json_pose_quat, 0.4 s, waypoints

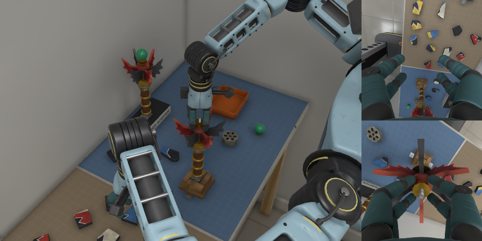R 464 -52 287, -1 0 -100, -45 89 0, 20, tips 18 -18 131, 19 18 131, -19 17 131, -19 -18 131. L 403 330 370, 0 0 -100, 99 15 0, 56, tips 18 36 131, 19 -36 131, -19 -36 131, -19 36 131. Base. Camera 75 723 1107, 37 -63 -68, -87 -50 0
{"right": {"position": [0.464, -0.052, 0.287], "rotation": [0.003, 0.233, -0.973, -0.001], "gripper": 0.020, "thumb": [0.018, -0.018, 0.131], "index": [0.019, 0.018, 0.131], "middle": [-0.019, 0.017, 0.131], "ring": [-0.019, -0.018, 0.131]}, "left": {"position": [0.403, 0.330, 0.370], "rotation": [0.001, 0.651, 0.759, -0.001], "gripper": 0.056, "thumb": [0.018, 0.036, 0.131], "index": [0.019, -0.036, 0.131], "middle": [-0.019, -0.036, 0.131], "ring": [-0.019, 0.036, 0.131]}, "base": [0.000, 0.000, 0.000]}

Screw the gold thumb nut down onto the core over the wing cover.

{"right": {"rotation": [0.002, 0.698, -0.716, 0.000], "gripper": 0.017, "thumb": [0.018, -0.017, 0.131], "middle": [-0.019, 0.016, 0.131], "ring": [-0.019, -0.017, 0.131]}, "left": {"thumb": [0.018, 0.037, 0.131], "index": [0.019, -0.037, 0.131], "middle": [-0.019, -0.035, 0.131], "ring": [-0.019, 0.035, 0.131]}}
